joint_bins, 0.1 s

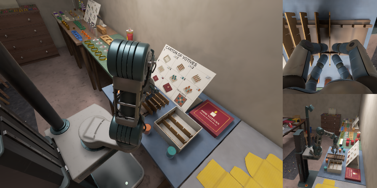R joints 57 -91 3 125 0 51 -95, 398 26 100, 0 0 -100, -63 78 0, 22, tips 0 -20 157, 21 0 157, 0 21 157, -21 0 157. Torso joints 542. Base. Camera 18 -337 694, 48 49 -73, 74 -67 4

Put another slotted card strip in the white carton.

142 114 138 120 128 126 128 35 128 128 128 128 128 128 128 128 128 128 128 128 127 128 128 128
